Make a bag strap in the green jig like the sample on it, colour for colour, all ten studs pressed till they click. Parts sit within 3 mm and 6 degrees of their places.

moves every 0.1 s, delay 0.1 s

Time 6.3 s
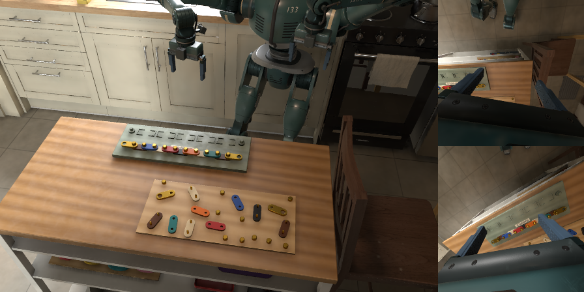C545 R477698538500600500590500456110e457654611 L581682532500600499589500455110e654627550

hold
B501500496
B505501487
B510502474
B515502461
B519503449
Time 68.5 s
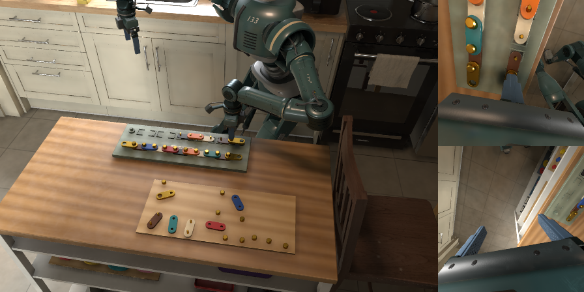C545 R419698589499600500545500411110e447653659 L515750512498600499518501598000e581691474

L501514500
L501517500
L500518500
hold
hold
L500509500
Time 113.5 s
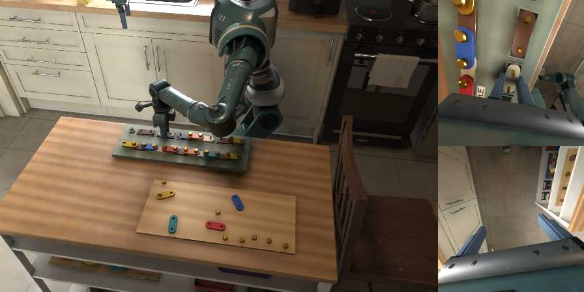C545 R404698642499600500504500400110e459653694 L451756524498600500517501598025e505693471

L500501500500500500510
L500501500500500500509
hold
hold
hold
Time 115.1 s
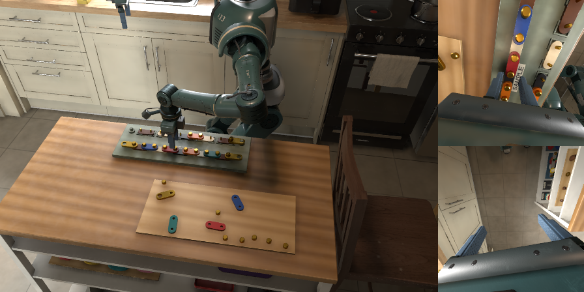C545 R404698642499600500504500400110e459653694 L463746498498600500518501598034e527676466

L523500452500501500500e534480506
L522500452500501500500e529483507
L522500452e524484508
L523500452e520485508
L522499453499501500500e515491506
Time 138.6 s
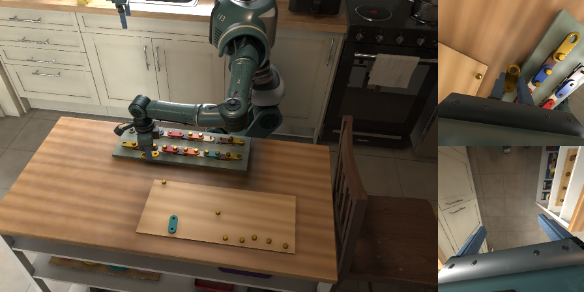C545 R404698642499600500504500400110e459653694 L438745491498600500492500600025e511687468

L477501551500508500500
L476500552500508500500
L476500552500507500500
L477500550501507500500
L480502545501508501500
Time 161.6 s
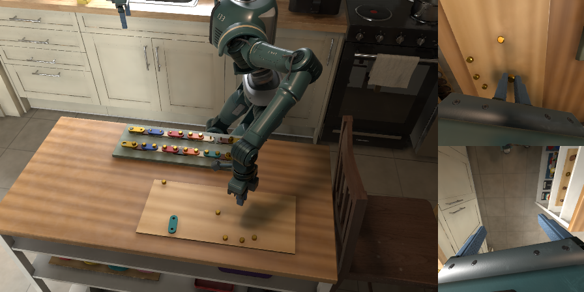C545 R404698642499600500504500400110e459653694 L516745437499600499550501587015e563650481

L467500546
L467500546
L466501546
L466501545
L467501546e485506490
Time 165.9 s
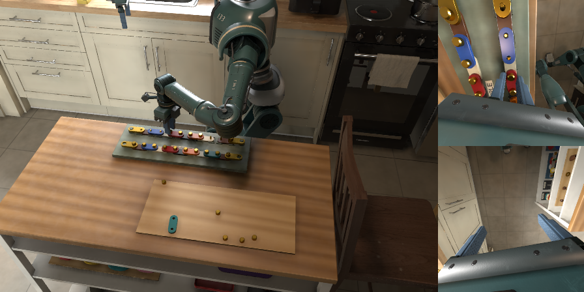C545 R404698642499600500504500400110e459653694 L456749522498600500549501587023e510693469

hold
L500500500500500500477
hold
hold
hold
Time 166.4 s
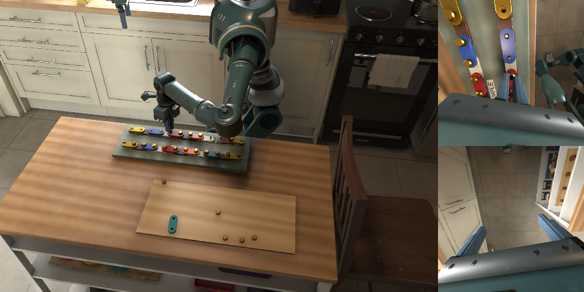C545 R404698642499600500504500400110e459653694 L456748522498600500549501587001e510693469

hold
hold
hold
L500504500
L500508500
L500510500
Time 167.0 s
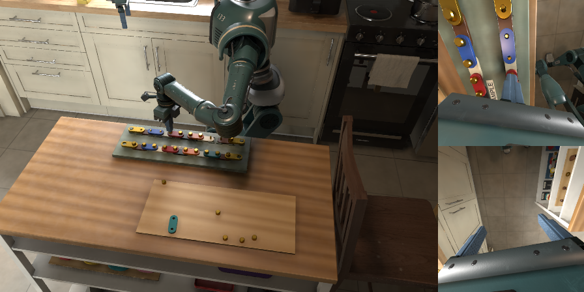C545 R404698642499600500504500400110e459653694 L456750522498600500549501587000e510693469

L500511500
L501514500
L501517500
hold
hold
hold
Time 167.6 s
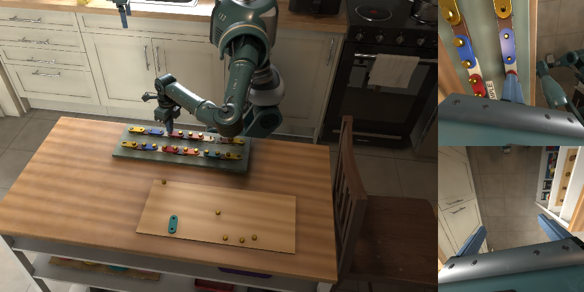C545 R405698643499600500504500400110e459653694 L456750523497600500549502587000e510693469

L501509500
L500500500501500498524
L501494499
L502488497500501500500
L511488484500502501500
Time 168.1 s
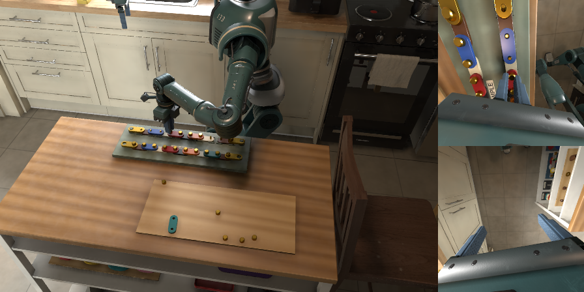C545 R404698642499600500504500400110e459653694 L456748522499600500550500587022e510692469

L520492469500502500500
L526497459500502500500
L529499455500502500500
L530500454500502500500e545450505
L530499454e542456510
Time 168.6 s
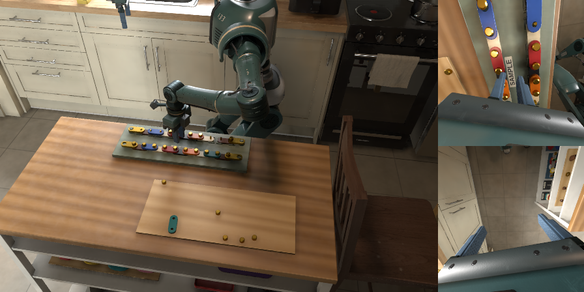C545 R404698642499600500504500400110e459653694 L469746501498600500553501585024e533669467

L530499453500501500500
L530499452500502500500
L530500453
L530500454500502500500
L530500454499502499500
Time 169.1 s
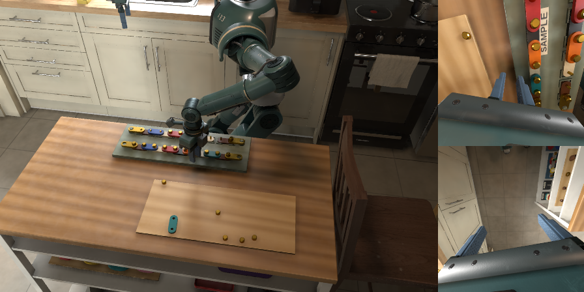C545 R404698642499600500504500400110e459653694 L485746477498600501555501583024e549651474

L531500453499502499500e520490511
L531500454500502500500e517496509
L530500454500502500500e515498507
L530500454500502499500e510502504
L530500454500503499500e509505502
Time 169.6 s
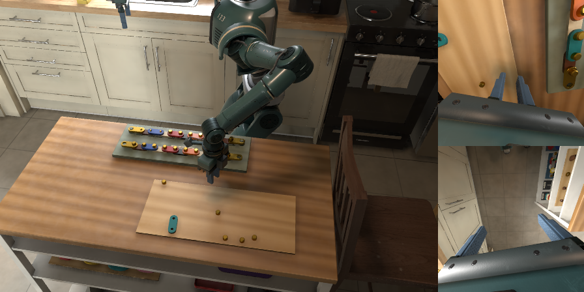C545 R404698642499600500504500400110e459653694 L499746454498600500558501582024e557649478

L530499454
L530499453499502500500
L530500454499502500500
L530500455500502500500
L531501454500502499500
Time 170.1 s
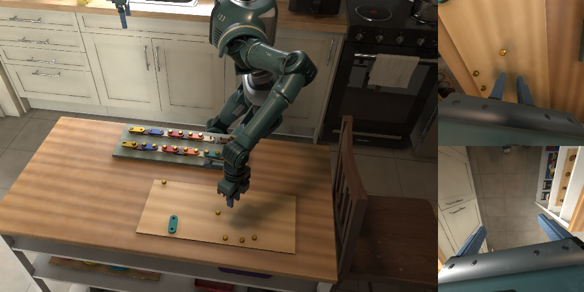C545 R404698642499600500504500400110e459653694 L516746427498600500561501579024e559654477

L529502455500502500500
L525506459499502500500
L521511466499502500500
L513513480
L506512491499501499500
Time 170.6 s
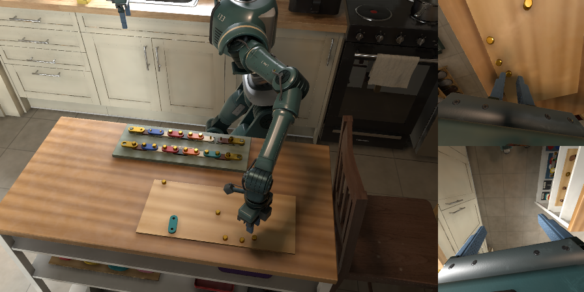C545 R404698642499600500504500400110e459653694 L527749409498600501563501578024e555663473

L502507497499501499500
hold
hold
L500500500
hold
hold
L501501500
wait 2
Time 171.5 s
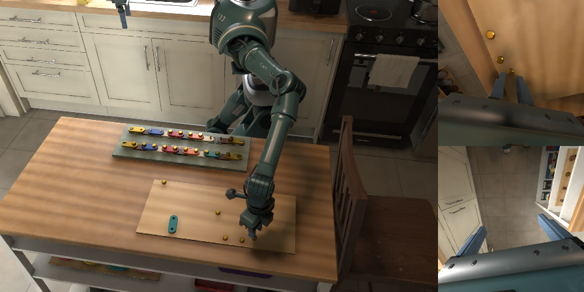C545 R404698642499600500504500400110e459653694 L529752408499600500564501577024e553665472

hold
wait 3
L500506500
L499512500
L499515500
L500514500
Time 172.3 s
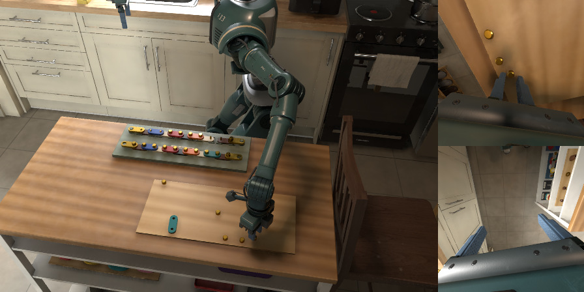C545 R404698642499600500504500400110e459653694 L528755408498600500564501577024e552666471

L501511500
L500508500
hold
L500501500
hold
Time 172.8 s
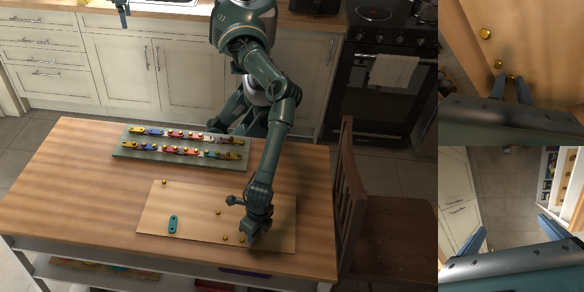C545 R404698642499600500504500400110e459653694 L528760408499600500564501577024e550669470

L500500500500500500476
hold
hold
hold
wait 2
L500494500e505500502
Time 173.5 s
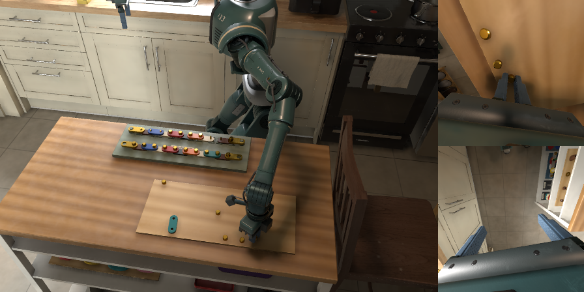C545 R404698642499600500504500400110e459653694 L528760408499600500564501577014e550669470

L499486501
L495475507
L489468516
L480472528
L472482538
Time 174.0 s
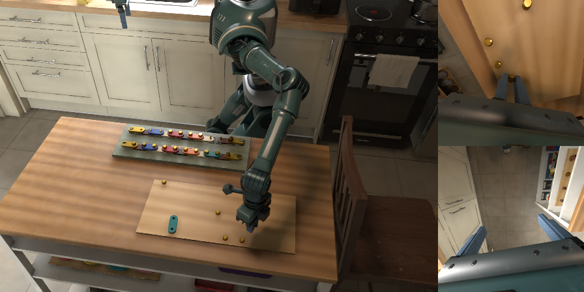C545 R404698642499600500504500400110e459654694 L525749412499600499564501577014e555663473

L468492543
L468497544
L467500545e503489505
L467501545
L467501544
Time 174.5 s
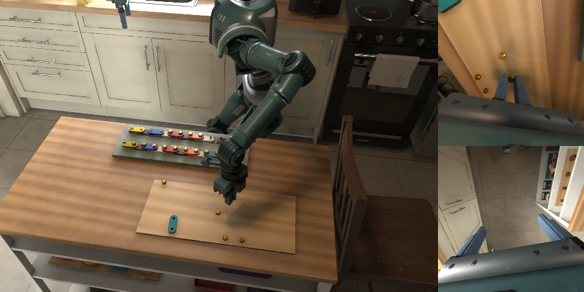C545 R404698642499600500504500400110e459653694 L507745438499600499564501577014e559652478

L467501545
L467500545
L467500545
L468501545
L468501545e487509491
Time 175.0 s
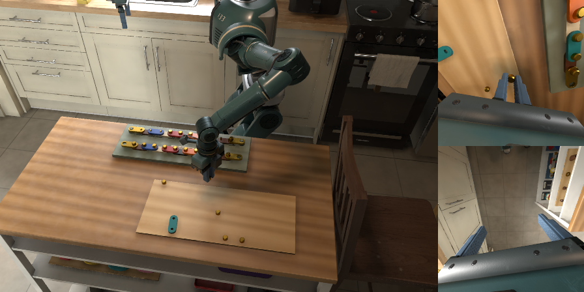C545 R404698642499600500504500400110e459653694 L492745459499600500564501577014e554650477

L467500546
L467500545
L467501545
L467501545
L467500545500500501500
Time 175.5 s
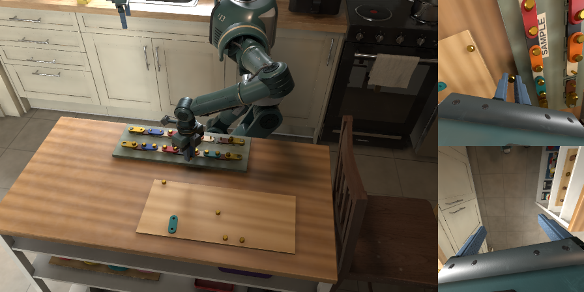C545 R404698642499600500504500400110e459653694 L473745486499600500564501577014e540660469

L468500545
L468501545
L467501546
L467500545
L468501544
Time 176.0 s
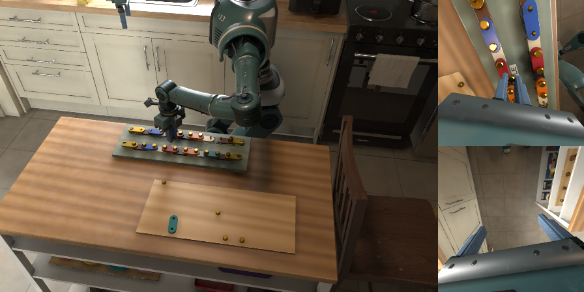C545 R404698642499600500504500400110e459653694 L458745507498600500564501577014e524679466

L471502540e453538514
L476504534
L486508521
L495511509
L499508502
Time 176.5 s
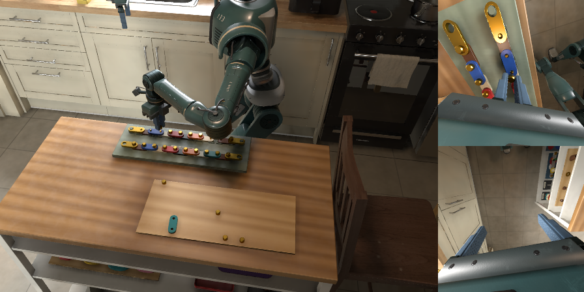C545 R404698642499600500504500400110e459653694 L446748524498600500564501577014e502698473

hold
hold
hold
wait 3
L500503500
L500506500
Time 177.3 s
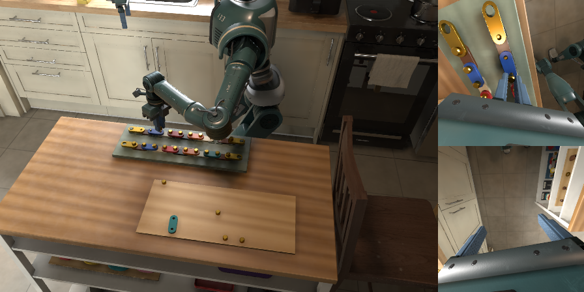C545 R404698642499600500504500400110e459653694 L446749524498600500564501577014e502698473

L501507501
L500505501
L500504500
L500503500
L500502500
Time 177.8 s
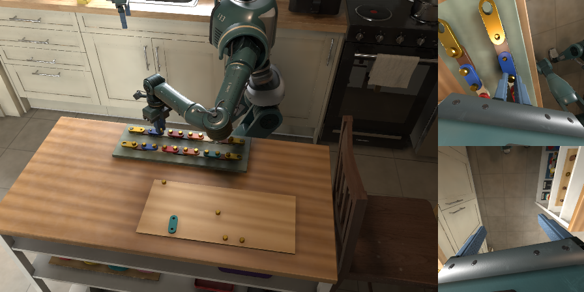C545 R404698642499600500504500400110e459653694 L446752524498600500564501577014e502699473

hold
hold
L500501500501500500510
L500501500501500500508
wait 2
L500496500
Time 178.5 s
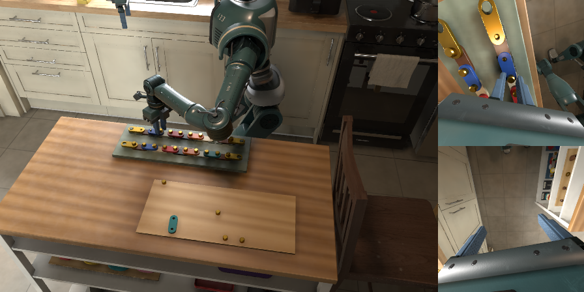C545 R404698642499600500504500400110e459653694 L446752524498600501564501577022e502699473

L499490500
L499489500500500500477
L500494500
hold
hold
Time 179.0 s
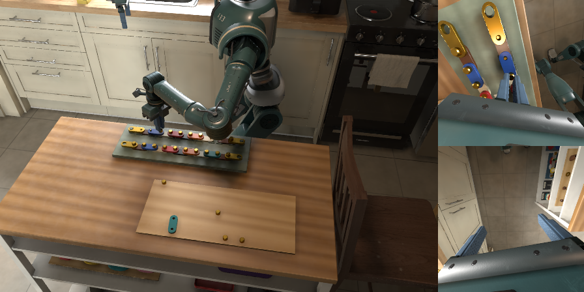C545 R404698642499600500504500400110e459653694 L446748524498600501564501577005e502698473

L500502500
L500506500
L500509500
L500510500
L500513500
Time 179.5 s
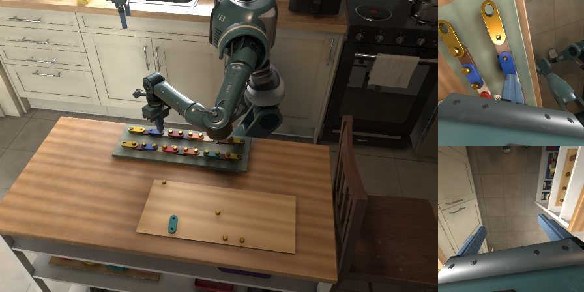C545 R404698642499600500504500400110e459653694 L446750524498600500564501577000e502699473

L500516500
L501518500
hold
hold
hold
hold
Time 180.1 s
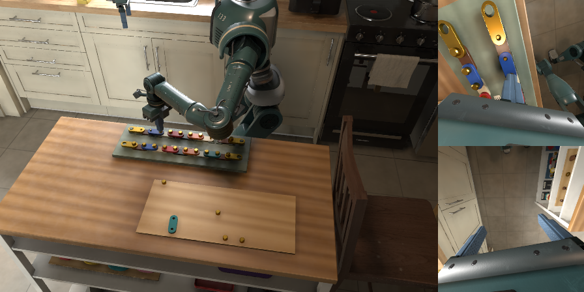C545 R405698643499600500504500400110e459653694 L446750524497600500564502577000e502699473

L501509500
L501500500500500499524
L501494499500500499500
L502489496
L510489484
L519493469
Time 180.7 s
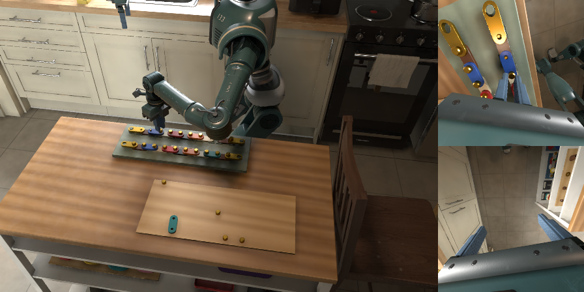C545 R404698642499600500504500400110e459653694 L447747523498600500564501577023e505696471

L526497458
L529498454
L530499452
L531500452
L531500451
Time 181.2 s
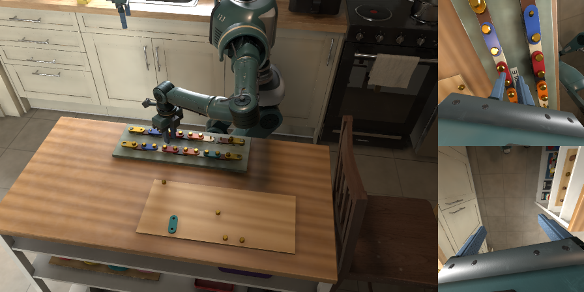C545 R404698642499600500504500400110e459653694 L459746503498600500564501577024e525678466

L530499451
L530499452e531467511
L530500451
L531500451
L531500451
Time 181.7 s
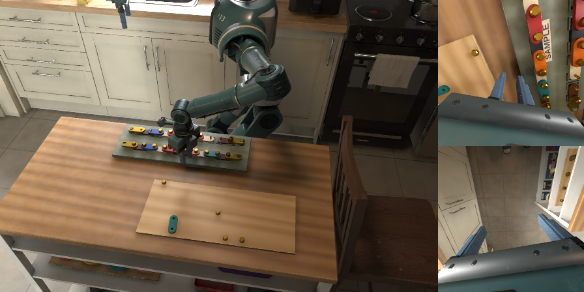C545 R404698642499600500504500400110e459653694 L477746474498600501564501577024e545655472

L530500452
L530500452
L531500452
L531500452
L531500452e509506501
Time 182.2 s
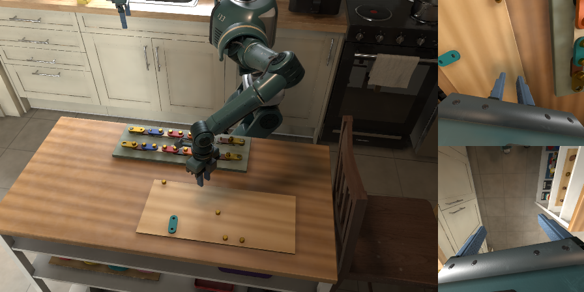C545 R404698642499600500504500400110e459653694 L491746451498600501564501577024e551651475

L530500452e506510499
L530500452e502511497
L530500453e498512495
L530500452e495515493
L529502453e492517493
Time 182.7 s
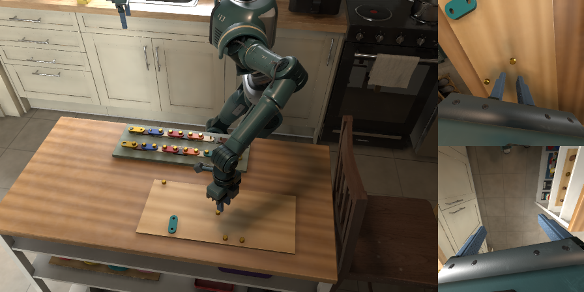C545 R404698642499600500504500400110e459653694 L508746423498600501564501577024e552657473

L526506459e488519491
L522511466e486521491
L513513479
L506512490
L502507497
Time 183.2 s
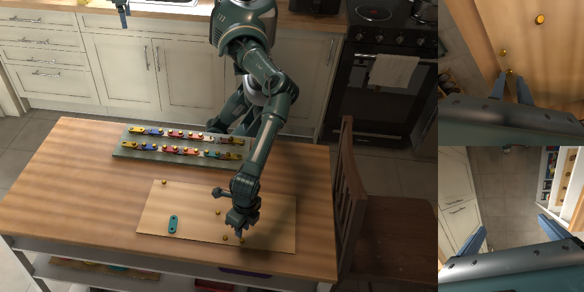C545 R404698642499600500504500400110e459654694 L519751406498600501564501577024e546666469

hold
hold
hold
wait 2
L500507500
L500513500
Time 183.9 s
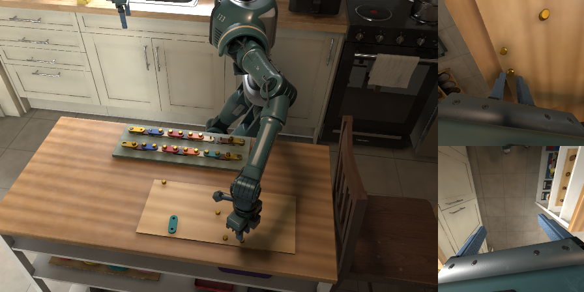C545 R404698642499600500504500400110e459654694 L519753406498600500564501577024e546667469

L499515500
L499514500
L500511500
L501508500
hold
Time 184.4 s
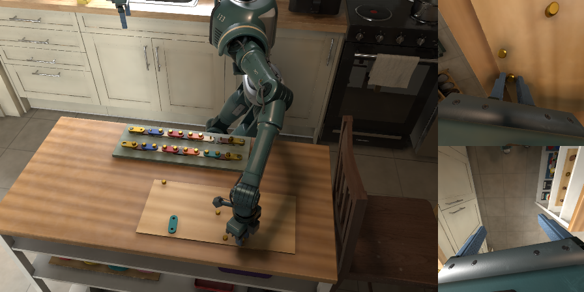C545 R404698642499600500504500400110e459654694 L519759406498600500564501577024e544670468

hold
hold
L500500500500500500476
hold
hold
hold
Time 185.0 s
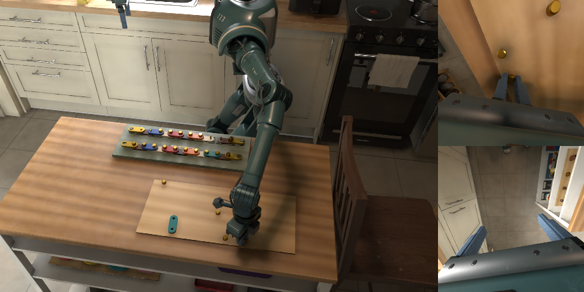C545 R404698642499600500504500400110e459654694 L519760406498600500564501577015e543670468

hold
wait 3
L500494500
L499486501
L495475507
L489468516
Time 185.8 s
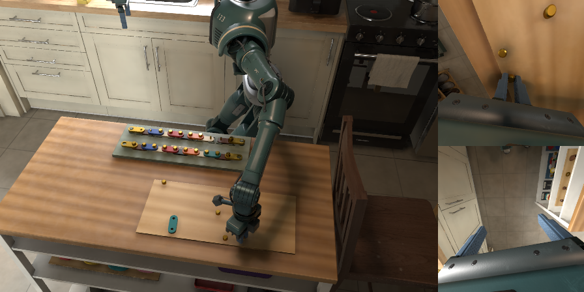C545 R404698642499600500504500400110e459654694 L518754407498600500564501577014e546667469

L480472528
L472481539
L468491545e512482509
L467497546
L467501547
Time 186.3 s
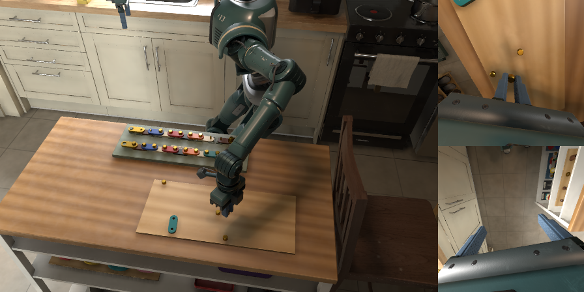C545 R404698642499600500504500400110e459653694 L504745427498600500564501577014e553655474

L467501547
L467501547
L468501546
L468501546
L467500547e488507494
